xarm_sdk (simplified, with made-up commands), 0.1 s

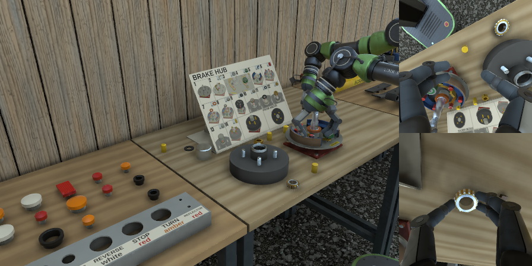R 538 -248 39, 0 0 -100, 1 -100 0, 35, tips 0 -26 144, 12 26 147, -12 26 146. L 379 183 124, 0 0 -100, 77 64 0, 52, tips 0 35 132, 12 -34 133, -12 -34 133. Base. Camera 118 1201 618, 51 -75 -43, -84 -55 -5
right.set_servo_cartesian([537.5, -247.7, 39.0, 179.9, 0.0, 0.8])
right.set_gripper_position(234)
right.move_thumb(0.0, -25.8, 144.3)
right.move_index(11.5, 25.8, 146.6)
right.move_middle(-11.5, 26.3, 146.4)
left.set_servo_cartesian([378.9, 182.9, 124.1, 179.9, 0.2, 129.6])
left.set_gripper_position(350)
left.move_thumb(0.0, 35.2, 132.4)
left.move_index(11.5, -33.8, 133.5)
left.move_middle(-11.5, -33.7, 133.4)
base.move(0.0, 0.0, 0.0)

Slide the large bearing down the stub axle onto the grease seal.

right.set_servo_cartesian([518.5, -200.7, 82.7, 179.7, -0.4, 5.9])
right.set_gripper_position(134)
right.move_thumb(0.0, -0.9, 134.4)
right.move_index(11.5, 3.9, 138.7)
right.move_middle(-11.5, 5.3, 139.4)
left.set_servo_cartesian([378.5, 183.4, 124.1, 179.9, 0.2, 129.6])
left.set_gripper_position(347)
left.move_thumb(0.0, 35.0, 132.4)
left.move_index(11.5, -34.1, 133.6)
left.move_middle(-11.5, -33.6, 133.5)
base.move(0.1, -0.1, 0.0)
